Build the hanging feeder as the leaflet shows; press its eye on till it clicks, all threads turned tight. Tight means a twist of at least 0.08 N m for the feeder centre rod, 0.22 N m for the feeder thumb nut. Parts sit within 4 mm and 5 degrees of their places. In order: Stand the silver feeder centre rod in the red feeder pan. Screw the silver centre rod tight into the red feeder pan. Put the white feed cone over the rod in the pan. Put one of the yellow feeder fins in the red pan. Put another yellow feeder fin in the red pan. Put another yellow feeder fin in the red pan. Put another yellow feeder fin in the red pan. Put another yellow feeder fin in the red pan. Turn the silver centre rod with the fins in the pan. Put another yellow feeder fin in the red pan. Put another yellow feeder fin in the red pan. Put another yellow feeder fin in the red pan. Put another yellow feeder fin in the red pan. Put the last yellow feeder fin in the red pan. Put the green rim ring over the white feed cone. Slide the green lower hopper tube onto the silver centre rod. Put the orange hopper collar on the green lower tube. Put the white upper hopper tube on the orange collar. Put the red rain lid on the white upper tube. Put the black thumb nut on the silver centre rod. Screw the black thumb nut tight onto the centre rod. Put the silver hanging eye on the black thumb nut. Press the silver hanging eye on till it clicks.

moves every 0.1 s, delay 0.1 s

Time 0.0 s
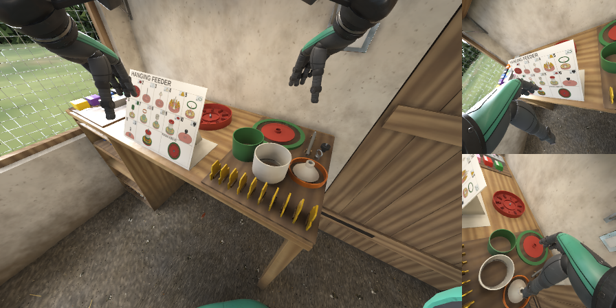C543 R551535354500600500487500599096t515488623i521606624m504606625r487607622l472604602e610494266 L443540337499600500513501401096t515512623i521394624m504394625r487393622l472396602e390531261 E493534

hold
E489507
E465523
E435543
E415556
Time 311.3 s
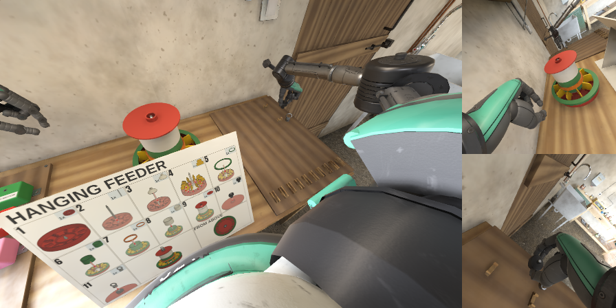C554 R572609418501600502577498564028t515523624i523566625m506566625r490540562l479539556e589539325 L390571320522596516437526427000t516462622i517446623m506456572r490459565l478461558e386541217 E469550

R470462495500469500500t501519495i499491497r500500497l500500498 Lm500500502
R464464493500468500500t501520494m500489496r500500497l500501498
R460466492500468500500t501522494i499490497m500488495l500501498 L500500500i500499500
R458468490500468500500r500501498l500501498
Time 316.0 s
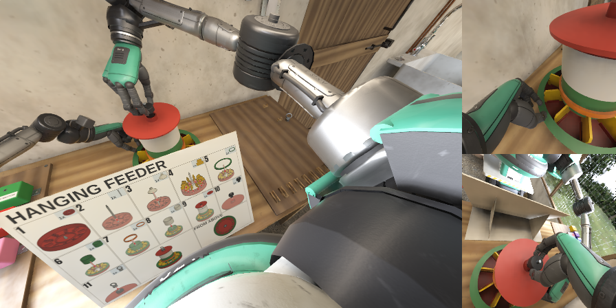C554 R449568341501600500487500401027t515523624i524566625m507566625r490543556l478542551e519530328 L418618344540591493488498401005t514468625i516439625m506456575r490460566l479461560e399554242 E469550

R501503500
hold
hold
R500500500500510500500 L500500500
R500500500500522501500 L500501500
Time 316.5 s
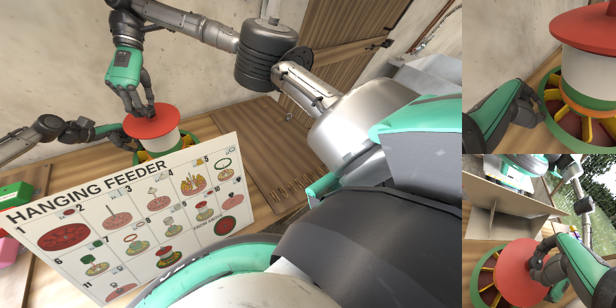C554 R449568341501600500486500401027t515523624i524565625m507566625r490543556l478542551e522531329 L418618344540591493488498401005t514468625i516439625m506456575r490460566l479461560e399554242 E469550

R500501501500533501500
R499501501500542500500e547502513 L501501500
R499501501500549500500 Lt501500500
R500501501500552500500
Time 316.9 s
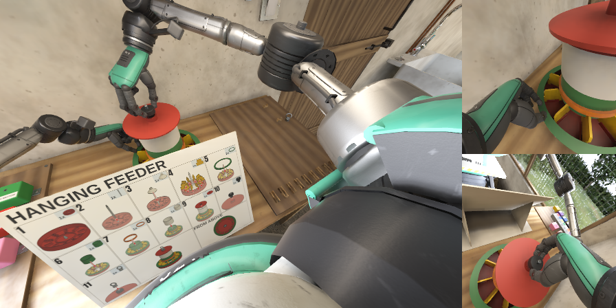C554 R448569341500600500436500423027t515523624i524565625m507566625r490543556l478542551e540532335 L418618344540591493488498401005t514468625i516439625m506456575r490460566l479461560e399554242 E469550

R500501501500552501500e544488503
R500501501501550501500
R500501500500548500500
R500501500500547500500
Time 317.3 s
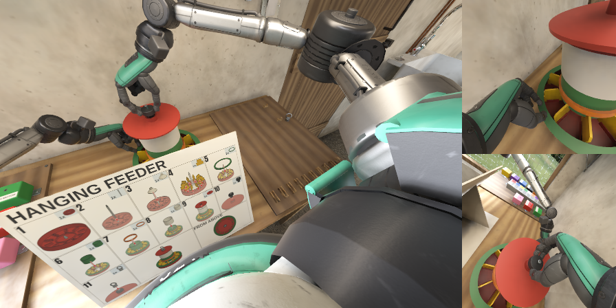C554 R448569341500600501401500489027t515523624i524565625m507566625r490543556l478542551e555526335 L418618344540591493488498401005t515468625i516439625m506456575r490460566l479461560e399554242 E469550

R499501501500547500500
R500501501500547500500 Lt500499500
R500501500500548500500e480481497
R500501501500551500500
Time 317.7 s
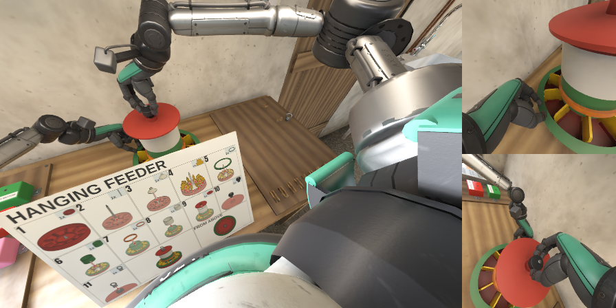C554 R449569342499600501417499556027t514523624i524565625m507566625r490543556l478542551e553518334 L418618344540591493488498401005t515468625i516439625m506456575r490460566l479461560e399554242 E469550

R500501501500553499500
R500501501500554499500e453488492 Lt499500499i499499500
R500501500500554499500
R501501500500552499500
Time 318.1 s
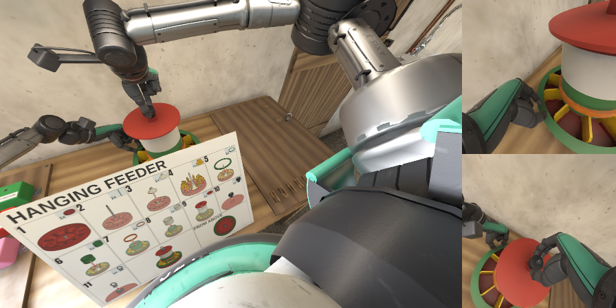C554 R449569342499600501481499598027t514523624i524565625m507566625r490543556l478542551e535514331 L418618344540591493488498401005t515467624i515439625m506456575r490460566l479461560e399554242 E469550

R501501500500546498500e457501487 Lt500501500
R501501499500536498500e465493485
R500500499500526499500 Lt500500501
R500500499500514499500t503522494i498492498
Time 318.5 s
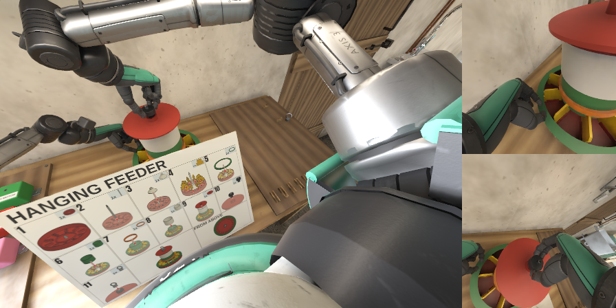C554 R449569342500600502541498591027t514523624i524565625m507566625r490543556l478542551e522512326 L418618344540591493488498401005t515468624i515439625m506456575r490460566l479461560e399554242 E469550

hold
hold
R500501500499499500500t503520495m499489496
Rt501509498i500496499m500495498
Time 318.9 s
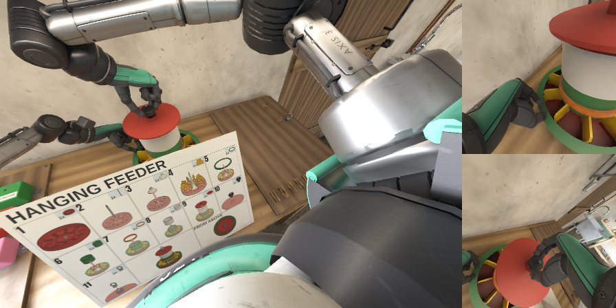C554 R449569342501600502548498588027t515523624i523566625m507566625r490543556l478542551e521513325 L418618344540591493488498401005t515467625i515439625m506456575r490460566l479461560e399554242 E469550

R500501500500498500500t499500500i501500500m501500500
R500501500500497500500t500499500i500501500m500501500 Lt500501500
R500500500500489500500t499499500i499502500m500502500
R500500500500479500500t500498500i499502500m500502500e517493505
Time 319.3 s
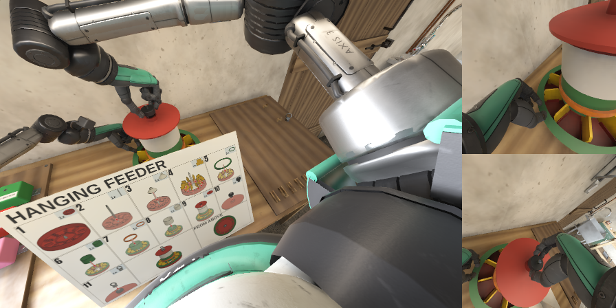C554 R449569342500600502544498590031t515521624i524567625m507568625r490543556l478542551e523512326 L418618344540591493488498401005t515467625i515439625m506456575r490460566l479461560e399554242 E469550

R500500500500467500500t500496500i500504500m500504500
R500500500500458500500t500495500i500507500m500508500r500498503l500499504
R500499500500453500500t500498500m499506500r500498506l500499503e542500511
R499499500500450500500r500499504l501498506
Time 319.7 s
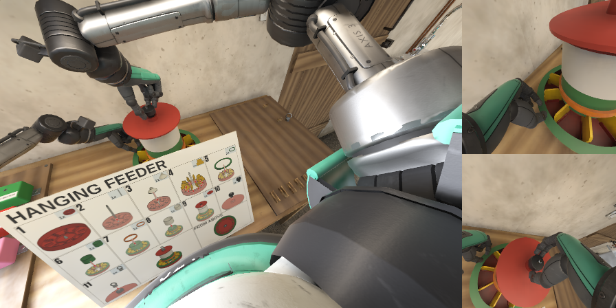C554 R449569342500600502492498600041t515517624i523573625m507574625r490542558l478541553e537511330 L418618344540591493488498401005t515468624i515439625m506456575r490460566l479461560e399554242 E469550

R499500500499448500500t500501500r500500502l500499503
R500500500499448500500r500500502l500500503e540512506
R500500500500450500500l500500502
R500499500500451501500r500500502
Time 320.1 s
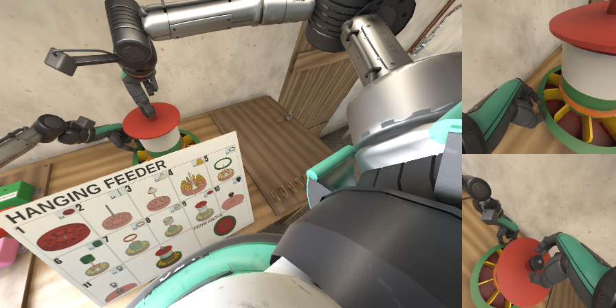C554 R449569342501600501424500565042t515518624i523575625m506576625r490541562l478540557e553516333 L418618344540591493488498401005t515468624i515439625m506456575r490460566l479461560e399554242 E469550

R500500500499453501500r500500502
R500499501499455501500r500500502l501500501 Lt499501500
R500499501499454500500r500500502 Li499498501
R500500501500452500500e480529504
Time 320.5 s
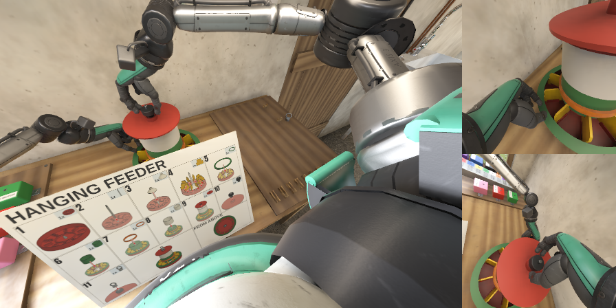C554 R449569341500600501400500500042t515518624i523575625m506576625r490541564l479539559e555525335 L418618344540591493488498401005t515468624i515439625m506456575r490460566l479461560e399554242 E469550

R499501500500450500500r500499501
R500501500499448500500r500499501
R500500500499449500500e452506495 Lt500499500
R500500499500451500500 Li499498500
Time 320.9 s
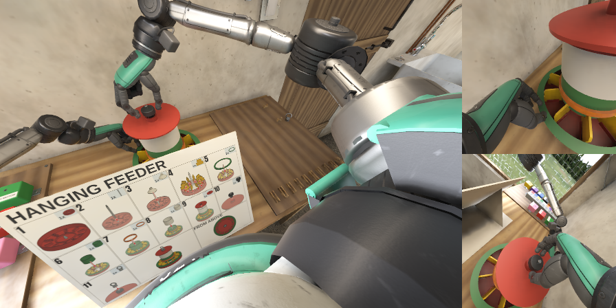C554 R449569341500600499428500431042t515518624i523575625m506576625r490540566l479539559e539533334 L418618344540591493488498401006t515468624i515439626m506456575r490460566l479461560e399554242 E469550

R500499499501457500500e453493488
R500500500500467500500
R501499501501478500500
R501500500501490499500 Lt501500500
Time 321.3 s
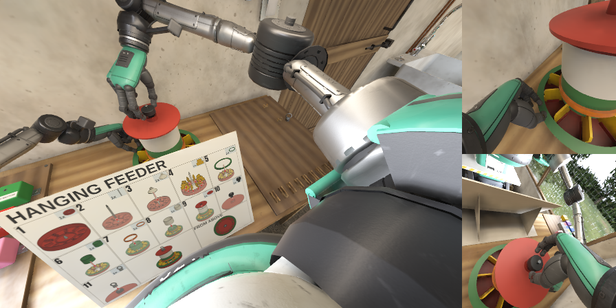C554 R449569341499600499477498403042t515518624i523575625m506576625r490540566l479539559e523531330 L418618344540591493488498401005t515468624i515439626m506456575r490460566l479461560e399554242 E469550

hold
hold
Rt500503500i500498500m500498500
R499500501501501499500t500505500i500495500m500495500
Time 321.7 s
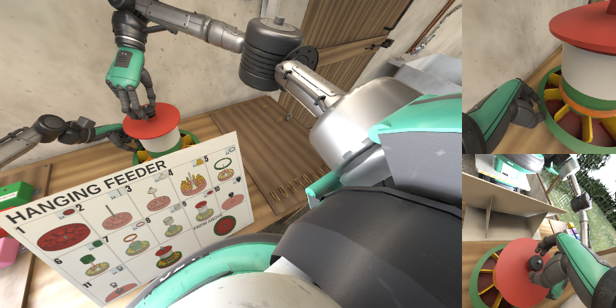C554 R449569341500600499481499402042t515518624i523575625m506575625r490540566l479539559e522531329 L418618344540591493488498401005t516468624i515439625m506456575r490460566l479461560e399554242 E469550

R500500500501502499500t500505500m500495500 Lt499500500
R500499500500502500500t500505500i500495500m500495500 Li499497500
R500499500500502500500t500499500i500495500m500495500
R500500500500503500500i500495500m500495500
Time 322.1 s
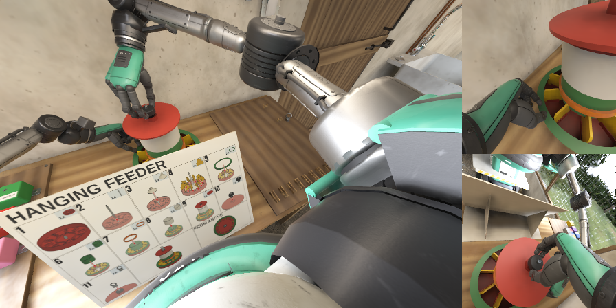C554 R449569341501600500479500402032t515522625i523569625m506569625r490540566l479539559e522531329 L418618344540591493488498401005t515468624i515438625m506456575r490460566l479461560e399554242 E469550

R500500500500511500500i500495500m500495500
R500500500500522501500t501502500i500499500m500499500e528500510
R501500501500534501500t501511498i500497499m500497498r500500499 Li500499500
R501500501500544501500t502520496i499493498m500494497r500500497l500500497
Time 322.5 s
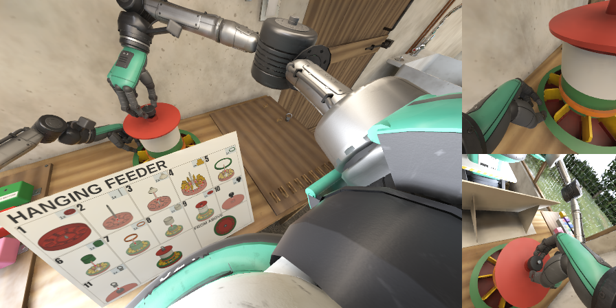C554 R449569341501600500450501414030t514521625i524567626m506567626r490540566l479539559e533531333 L418619344540591493488498401005t515467624i515438625m506456575r490460566l479461560e399554242 E469550

R500501501500550501500t503523494i499490497m500490496e553495508 Lt500501500
R500500500500553501500i498489497r500500497 Li500500501
R500500500500551501500i498488496m499488496r500500497l501501498 Lt500499500i499500500
R500500500500548501500r500500497l501501498 Lt501493498i501506498m500500498r500500499l500500499
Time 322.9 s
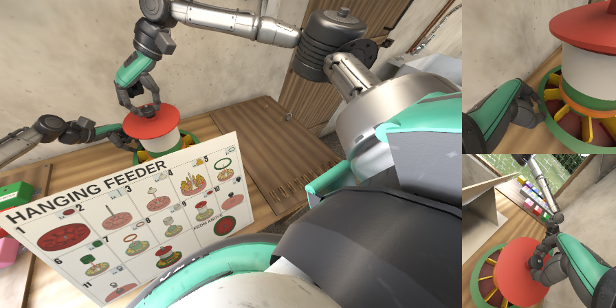C554 R448569341500600501404501472027t514524624i524566625m506566625r490540562l479540556e552527335 L418618344540591493488498401006t515468624i515438626m506456575r490460566l479461560e399554242 E469550

R500500500500546501500r500500497l501501498e517477497 Lt499500500i500501500m500500499
R500500500500545501500t504522494m500489496r500500497l500500498 Lt500502500m500500501
R500501500500546500500 Lt499504501m500500501
R500501500500549500500r500501498l500500498e485491499 Lt499503501r500500501l500500501
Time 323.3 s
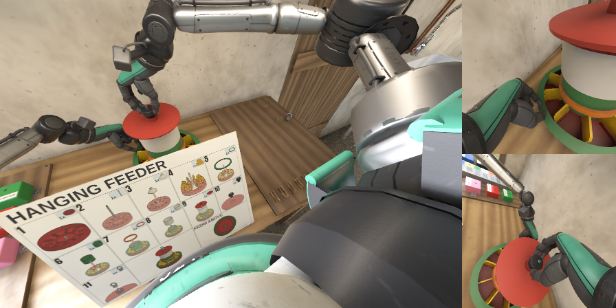C554 R449569342500600500409500540027t514524624i524566625m506566625r490540559l479540553e556518334 L418619344540591493488498401004t515467624i516440625m506456574r490460565l479461559e399554242 E469550

R500500500500552500500 Li499498501
R500500500500553500500 Li499498500
R500500500501553500500r499501499l500501499e458488494 Lt500502500
R500500500501553499500e453487490 Li500497500
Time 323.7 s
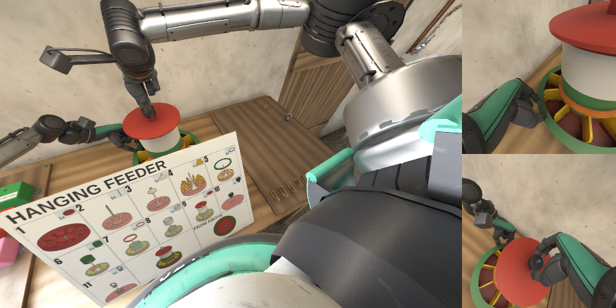C554 R449569342499600501464499593027t514524624i524566625m506566625r490541557l479541552e543515333 L418619344540591493488498401005t515468624i515439625m506456574r490460566l479461560e399554242 E469550

R500500500500553499500e450488486 Li500499500
R500500500500550499500r500501499
R500500500501544499500
R500500500501535499500
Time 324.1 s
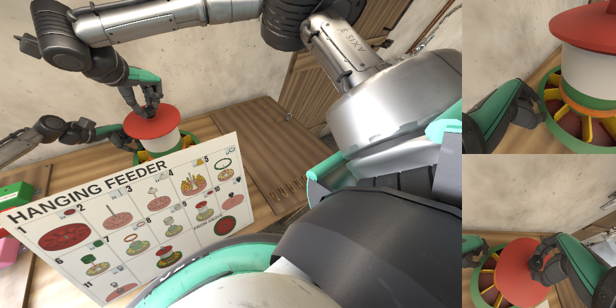C554 R449569342499600502535499594027t514524624i524566625m506566625r490542556l478542551e524513327 L418619344540591493488498401006t515469624i516439625m506456574r490460566l479461560e399554242 E469550

R500500500500524499500 Lt499500500
R500500500499512499500e490501495
hold
R500500500t504520495i498489497m500490496r500501499 Lt499499501
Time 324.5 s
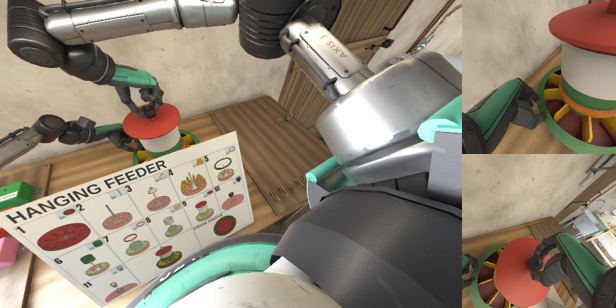C554 R449569342500600501555499584027t514524624i524566625m506566625r490542556l478542551e519514325 L418618344540591493488498401006t515469624i516439625m506456574r490460566l479461560e399554242 E469550

Rt503515496i499492498m500493497
Rt502509498i499495499m500495498
Rt500502500i500499500m500499500r500499500
R500500500500499500500t500499500i500501500m500501500 Lt499499499
R500500500500498500500t500499500i500501500m500501500
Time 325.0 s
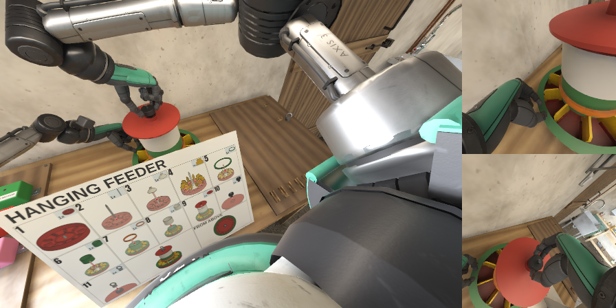C554 R449569342500600501554499584030t514522624i524567626m506567625r490542556l478542551e519514325 L418618344540591493488498401006t515468625i516439625m506456574r490460566l479461560e399554242 E469550

R500500500500494500500t500499500i500502500m500502500
R500500500500486500500t500498500i500502500m500502500
R500500500500475500500t500494500i500507500m500508500r500499502l500499501
R500500501500463500500t501496500r500499506l500499503e529494510
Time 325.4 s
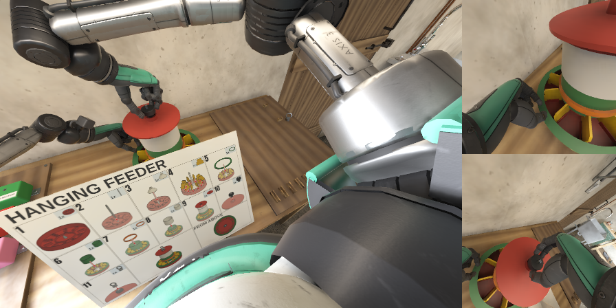C554 R449569342500600501535499594036t514519624i524571626m506571625r490541556l478541551e524513327 L418618344540591493488498401005t515468624i516439625m506456574r490460566l479461560e399554242 E469550

R500500501500454500500t501499500r500499505l501497504
R500499500500449500500l501499505e546500512
R499500499500447500500r500500502
R499500499500446501500r500500502l500500503e547509508
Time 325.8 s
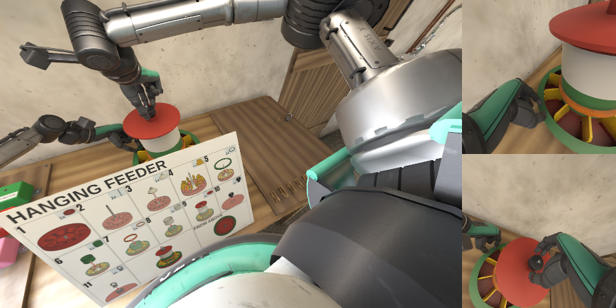C554 R449569342501600501462499593042t515518624i524575626m506576625r490541562l479539557e542513332 L418618344540591493488498401005t515468624i516439625m506456574r490460566l479461560e399554242 E469550

R500500500500447501500r500500502
R500500500500450500500r500500502l500500502
R500500500499452500500r500500502
R499500501499454501500r500500502
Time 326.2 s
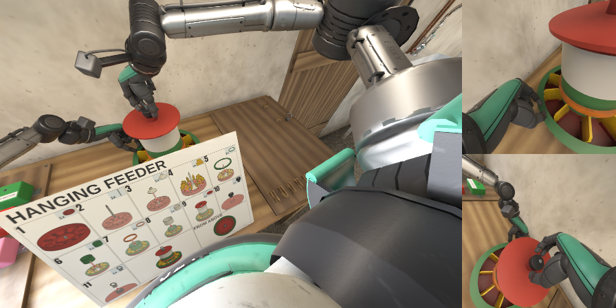C554 R449570341501600501408500540042t515518624i524575626m506576625r490540564l479539559e555519334 L418618344540591493488498401005t515468624i516439625m506456574r490460566l479461560e399554242 E469550

R499499501499455501500
R500499501499454500500
R500500500499451500500
R500501500499449500500
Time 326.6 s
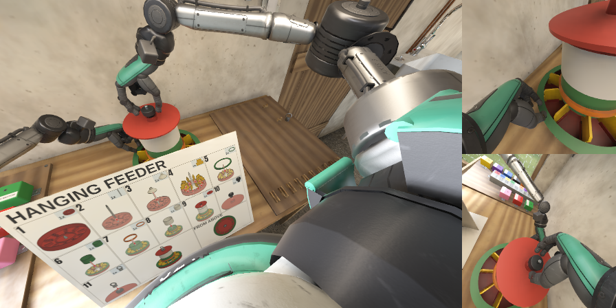C554 R449569341500600500404500471042t515518624i524575626m506576625r490540566l479539559e552528335 L418618344540591493488498401005t515468624i516439625m506456574r490460566l479461560e399554242 E469550

R500500500500446500500
R500500500500445500500
R500500499500447499500
R500500499500454499500e448492484
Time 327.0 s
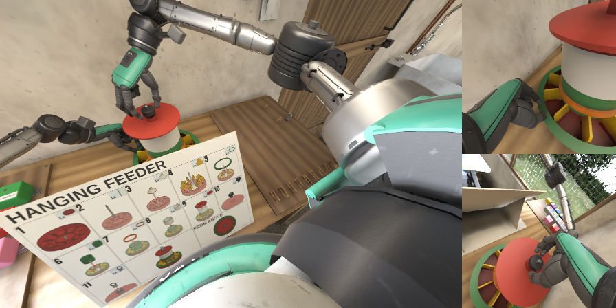C554 R449569341500600499455499411042t515518624i524575626m506576625r490540566l479539559e531533333 L418618344540591493488497401005t515468624i516439625m506456574r490460566l479461560e399554242 E469550

R500499500501465499500
R501499500501477499500
R501500500501489499500
hold
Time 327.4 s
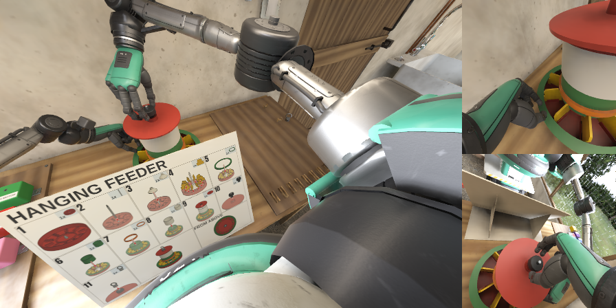C554 R449569341501600500490500400042t515518624i524575626m506576625r490540566l479539559e519530328 L418618344540591493488498401005t515468624i516439625m506456574r490460566l479461560e399554242 E469550

hold
Lt500500499
Rt500505500i500494500m501495500
R500500500500501500500
Rt500505500i500494500m500495500 Lt500500501
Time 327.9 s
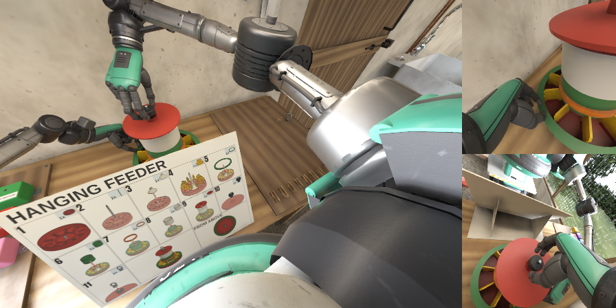C554 R449569341501600500490500400037t515520624i524572626m506573626r490540566l479539559e519530328 L418619344540591493488498401005t515467624i516439625m506456574r490460566l479461560e399554242 E469550

R500500500500502500500t500501500i500494500m500495500
Rt500499500i500494500m500495500
R500500500500502500500i500499500m500495500
R500500500500506500500m500494500 Lt500501500
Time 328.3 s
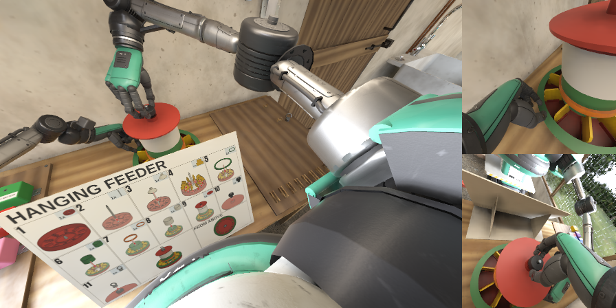C554 R449569341501600500488500401031t515521625i524566626m506567626r490540566l479539559e519531328 L418618344540591493488498401004t515467624i516439625m506456574r490460566l479461560e399554242 E469550

R500500501500515500500t501505499i499496499m500498499
R500500501500526501500t501514497i499492498m500495497r500500498l500500498
R500500501500537501500t502521495i498489497m499492496r500500497e546501514
R500500501500546501500t503523495i498488497m499490496l501500497 Lt500502500
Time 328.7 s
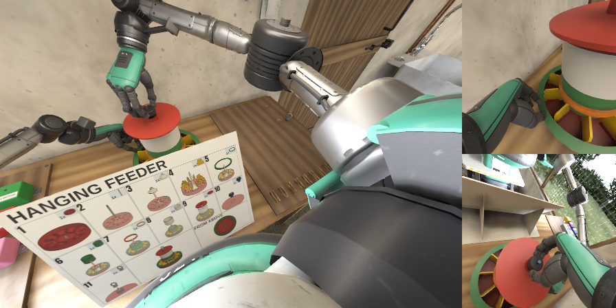C554 R449569341501600500460501408028t514522624i524565626m507566625r490540565l479539558e532532333 L418619344540591493488498401004t515467624i516439625m506456574r490460566l479461560e399554242 E469550

R500500501500551501500r500500497
R500500501500552501500i498487496m500490496r500500497l501501498e548492505
R500500500500551501500t503521494l500500498
R500500500500549501500r500500497l500500498
